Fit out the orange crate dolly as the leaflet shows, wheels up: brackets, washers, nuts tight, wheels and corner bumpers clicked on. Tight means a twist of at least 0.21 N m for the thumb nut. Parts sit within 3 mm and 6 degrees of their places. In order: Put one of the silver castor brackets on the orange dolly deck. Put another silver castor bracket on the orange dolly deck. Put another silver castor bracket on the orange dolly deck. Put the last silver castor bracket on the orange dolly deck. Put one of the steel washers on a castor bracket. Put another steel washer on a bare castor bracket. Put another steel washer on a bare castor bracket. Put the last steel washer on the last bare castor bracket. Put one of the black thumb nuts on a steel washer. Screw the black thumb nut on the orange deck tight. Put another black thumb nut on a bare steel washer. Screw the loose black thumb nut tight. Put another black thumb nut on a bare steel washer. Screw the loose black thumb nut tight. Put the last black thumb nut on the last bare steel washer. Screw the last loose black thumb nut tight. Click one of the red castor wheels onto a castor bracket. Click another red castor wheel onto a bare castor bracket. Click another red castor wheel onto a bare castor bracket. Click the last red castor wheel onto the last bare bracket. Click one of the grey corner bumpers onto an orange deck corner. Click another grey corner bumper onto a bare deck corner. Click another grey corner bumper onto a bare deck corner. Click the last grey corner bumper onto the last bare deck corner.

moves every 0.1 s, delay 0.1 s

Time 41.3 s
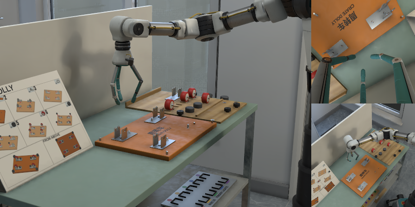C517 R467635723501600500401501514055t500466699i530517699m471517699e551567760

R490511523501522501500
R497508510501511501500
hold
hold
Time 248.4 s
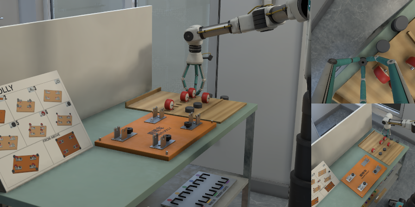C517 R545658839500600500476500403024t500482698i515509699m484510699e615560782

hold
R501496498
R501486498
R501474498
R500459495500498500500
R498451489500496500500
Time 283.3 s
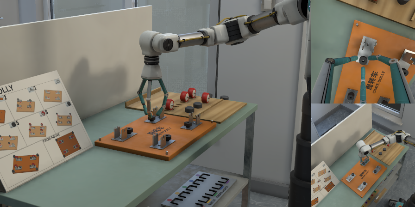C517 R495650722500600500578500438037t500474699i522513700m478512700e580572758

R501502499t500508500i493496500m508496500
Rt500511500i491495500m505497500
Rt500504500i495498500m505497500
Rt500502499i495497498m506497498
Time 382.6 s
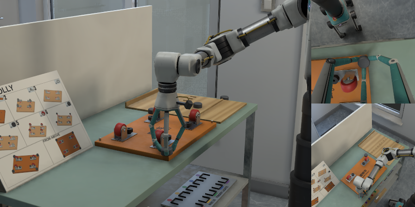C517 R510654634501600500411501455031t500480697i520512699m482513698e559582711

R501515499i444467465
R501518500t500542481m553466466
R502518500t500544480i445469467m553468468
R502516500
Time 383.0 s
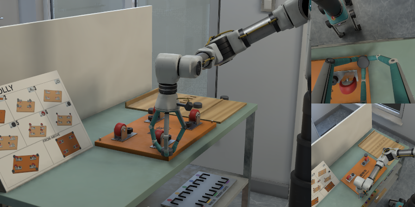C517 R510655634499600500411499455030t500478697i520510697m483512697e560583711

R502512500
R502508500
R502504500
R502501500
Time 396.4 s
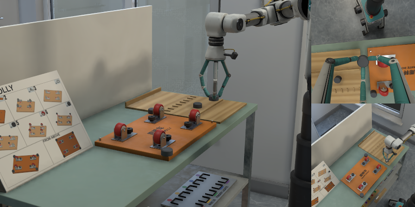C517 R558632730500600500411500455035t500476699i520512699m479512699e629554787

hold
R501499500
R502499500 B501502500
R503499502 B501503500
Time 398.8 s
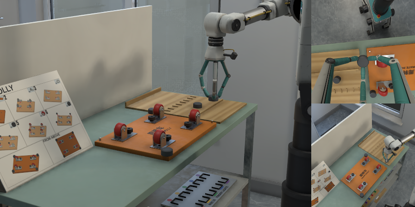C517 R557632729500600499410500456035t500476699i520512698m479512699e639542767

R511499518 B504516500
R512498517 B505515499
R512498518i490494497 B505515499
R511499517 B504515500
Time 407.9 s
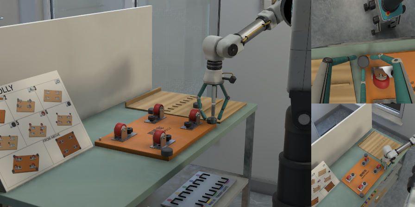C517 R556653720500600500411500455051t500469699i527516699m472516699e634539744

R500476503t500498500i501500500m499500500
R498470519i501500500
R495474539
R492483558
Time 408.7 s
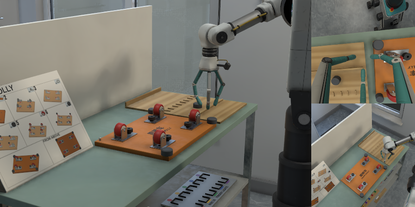C517 R552644742500600500411500455054t500467699i529517700m472516699e637535744

R490498578
R490499576
R491502571501501500500
R493509555
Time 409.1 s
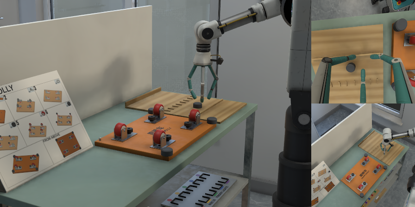C517 R548644768500600499411500455054t500466699i529517700m472516699e632539745

R496516535
R498515517501500500500
R500509506
hold
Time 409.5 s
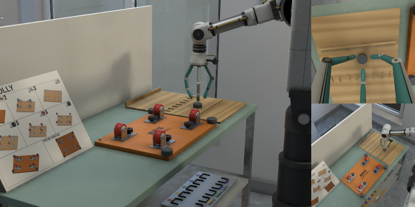C517 R545648783500600499410500456054t500466699i529517700m471516699e625545745

hold
R501499499
hold
hold
R501505499
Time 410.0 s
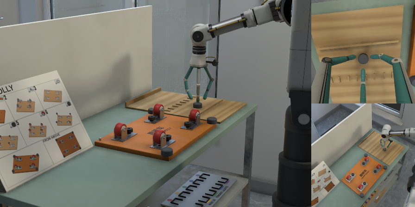C517 R545650783500600500410500456054t500466699i529517700m471516699e624545745

R500512498
R500516498
R500516498
R501511498
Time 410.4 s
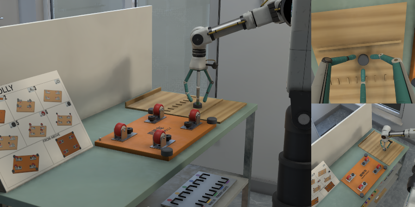C517 R545653783500600500410500456054t500466699i529517700m471516699e624546745

Rt500502500i497499500m502499500
Rt500508500i493496500m507496500
Rt500511500i490494500m510495500
Rt500511500i490494500m510495500
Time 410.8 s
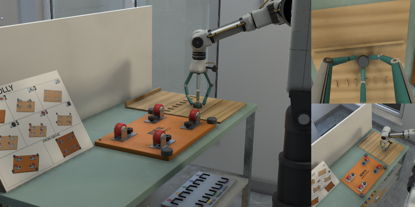C517 R545656783500600500410500456043t500472699i524514700m476514699e623548745

Rt500499500i499499500m501500500
Rt500504498i492495497m507496497
Rt500510496i485491494m514491495
Rt500514496i481490493m518490494
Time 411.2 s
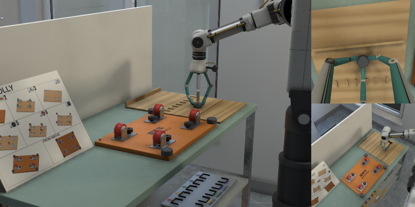C517 R545656783500600500410500456036t500475699i521512700m479512699e623548745

Rm517490494
hold
R500496499i483490494
R500486498
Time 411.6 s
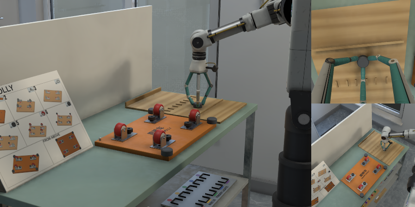C517 R545656783500600500410500456034t500476698i520512699m479512699e623548745

R498473496
R491464487
R480461474500499500500
R467467460500498500500
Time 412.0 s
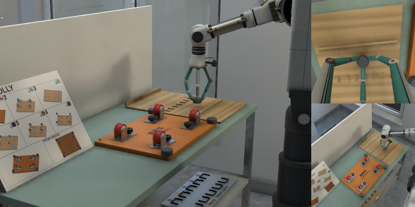C517 R544648781500600500410500456034t500476698i520512699m479512699e624546745

R459475449500497500500e481505501
R453482442
R451485439500497500500
R450486439
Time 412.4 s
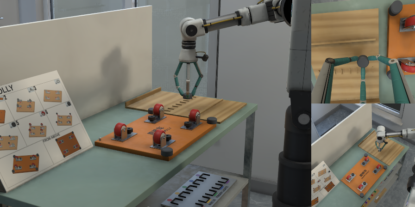C517 R531641766500600500412500453034t500476698i520512699m479512699e620546745

R450487439500497500500
R450488439
R450488438499497501500
R450489438
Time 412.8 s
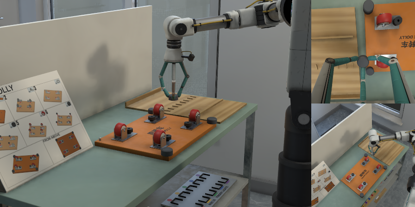C517 R515637746500600500413500451034t500476698i520512699m479512699e608552744

R450490438500497501500e450515488
R450492438500497500500
R449494438500497500500
R449496438500497500500
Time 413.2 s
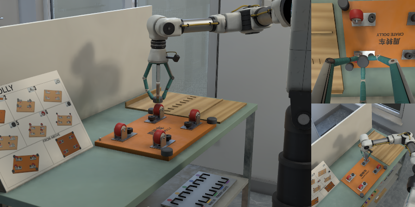C517 R499635727500600500415500448034t500476698i520512699m479512699e593557740

R450497438
R450498437500497501500
R450498437
R450498437500497501500
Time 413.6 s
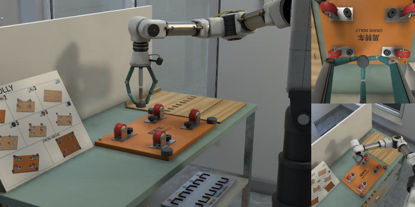C517 R483634707500600500416500446034t500476698i520512699m479512699e574562732

R450498438e444504460
R450498438501497500500
R450499438
R451502439500497501500
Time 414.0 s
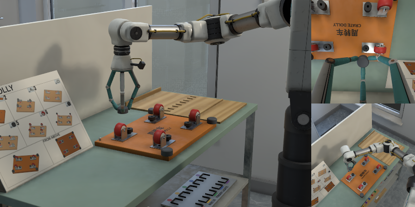C517 R467634687500600500418500443034t500476698i520512699m479512699e556565718

R454507443500498501500
R463517453500498501500i483489494m517490494
R473527464
R484532478
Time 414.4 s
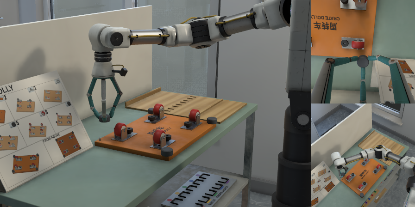C517 R453638670500600500419500441034t500476698i520511699m479512699e541565701

R493531489
R499522496
hold
hold
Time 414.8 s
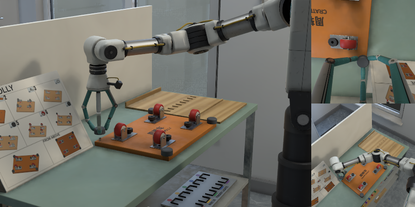C517 R450647666500600500419500441034t500476698i520511699m479512699e538569694

hold
R501499498
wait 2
R501502498
R501507497500499499500
R501510497
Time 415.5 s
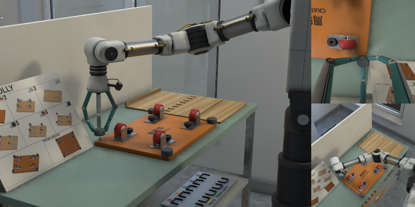C517 R450648666499600500419499441034t500476698i520511699m479512699e538570694

R501511497
R501507499501500500500
hold
hold
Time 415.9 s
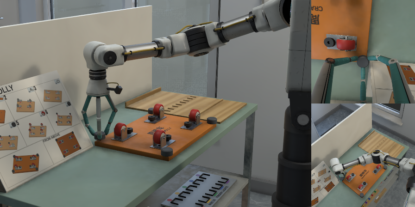C517 R450651665500600500420500440034t500476698i520511699m480512699e538571692

hold
R502500499t500517495i477486491m522486491
R502503499t500532488i460476480m540476480
R502506500t500544480i446468466m553468467
R502508500t500544480i446468466m554468467
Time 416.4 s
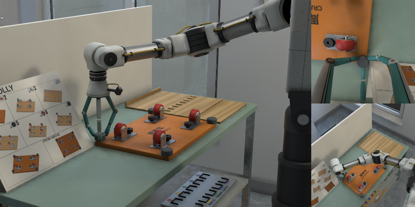C517 R450652665500600500420500441033t500477698i520511699m480511698e538571692

R501510499i446467465m553467466
R501512499m553466466e499502496
R501516499
R501516499
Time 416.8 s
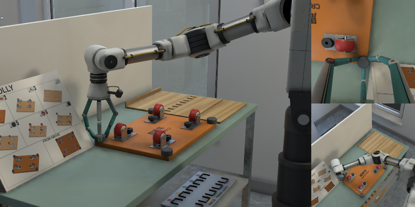C517 R450655666500600500420500440031t500479697i519511698m481511697e538572691

R502517499i446469467m553470468
R502516499
R502511499
R502507499
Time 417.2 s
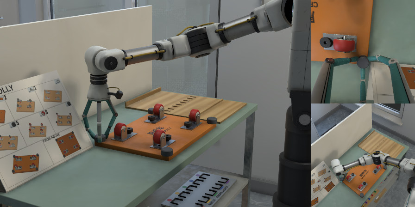C517 R450655666499600501420500440030t500478697i519511697m481510697e538572691

R502503499
R502500499
hold
hold
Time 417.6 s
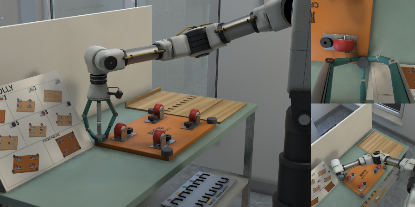C517 R450655666500600500420500440030t500478697i519511698m481510697e538572691

hold
R502497498t500540483i450471471m550472472
R502495498t500533487i458475478m542476479
R502494498t500528490i463478483m536480484
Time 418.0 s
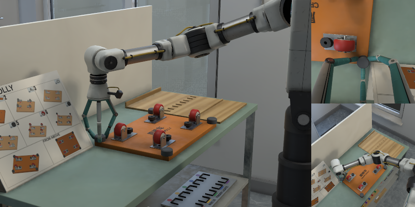C517 R450655666500600500420500440031t500478697i519511698m481510697e538572692

Rt500524492i468481485m532482486
Rt500522493i471482487m529483488
Rt500520494i473483488m527484489
Rt500519494i474485489m526485490
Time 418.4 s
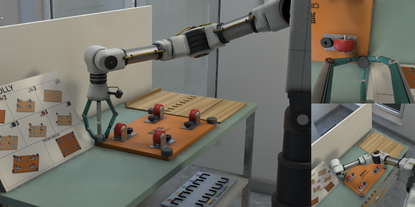C517 R450655666500600500420500441032t500477697i519511698m480511698e539572692

Rt500518495i476485490m525486491
R502498499i477486491m524486491
hold
R502498499500500500500
hold
R501498499
hold
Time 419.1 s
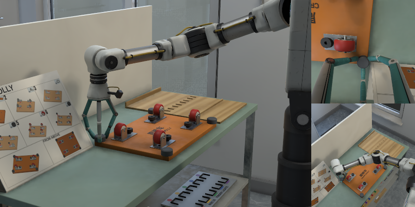C517 R450655666500600501420500441032t500477698i519511699m480511698e539572692

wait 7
Rt500510498i486492496m513491496
Rt500501500i499499500m501499500
Rt500499500i501500500m499500500
R501499499t500499500i501501500m499501500
Rt500498500i501501500m499501500
Rt500498500i502501500m499501500
Rt500494500i506503499m496502500
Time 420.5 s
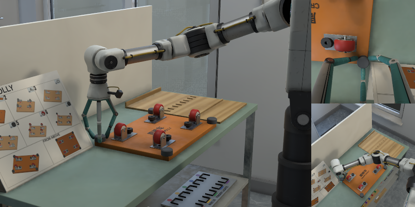C517 R450655666500600501420500441038t500475698i521513699m478513698e538572692

Rt500495501i506503500m495503501
Rt500496501
hold
R501493499m499501500
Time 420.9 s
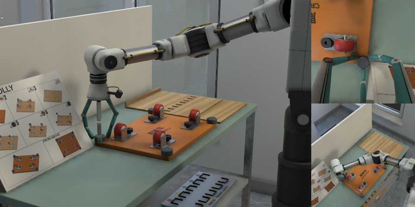C517 R450655666500600500420500441050t500469699i527516699m473515699e538572692

R501481498t500499500
R502467498
R505456496
R511450494
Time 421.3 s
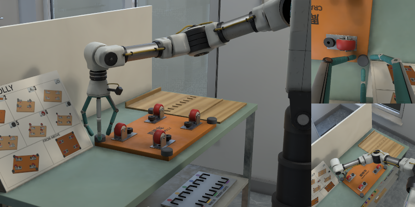C517 R450650665500600500420500441051t500468699i528516699m472516699e538570693

R518447489
R526447485
R533449481e509486522
R534456480
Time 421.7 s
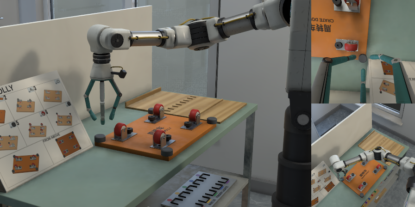C517 R455634663499600501420500441052t500468699i528516699m472516699e540566699

R529464483
R522476487
R512486492
hold
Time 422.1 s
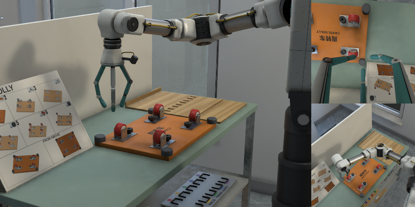C517 R464622658499600501420500441052t500468699i528516699m472516699e543563704

hold
hold
hold
hold
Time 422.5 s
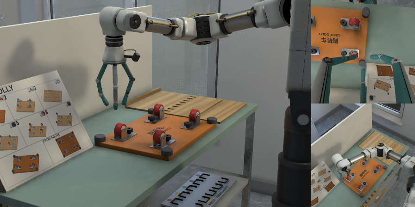C517 R465621657500600501420500441052t500468699i528516699m472516699e543563705

hold
hold
hold
hold
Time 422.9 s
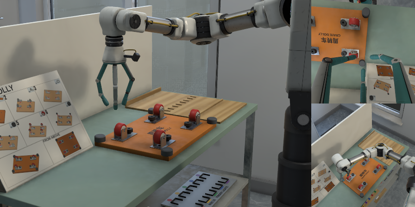C517 R465621657500600500420500441052t500468699i528516699m472516699e543563705

hold
hold
hold
hold
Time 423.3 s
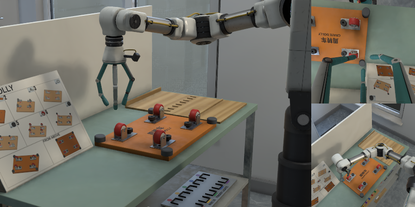C517 R465621657500600500420500441052t500468699i528516699m472516699e543563705

done
